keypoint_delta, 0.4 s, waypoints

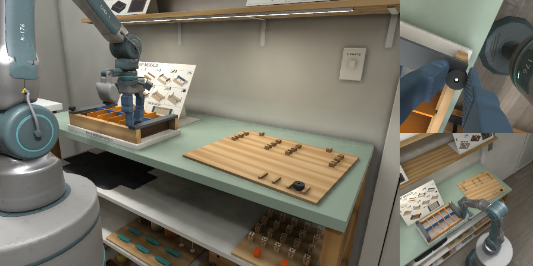R -234 262 933, 0 100 0, -50 0 -87, 25. Base. Camera 359, 0 30 95, 100 -1 0

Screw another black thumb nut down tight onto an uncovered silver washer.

R495500509495500466501500538 B500500500
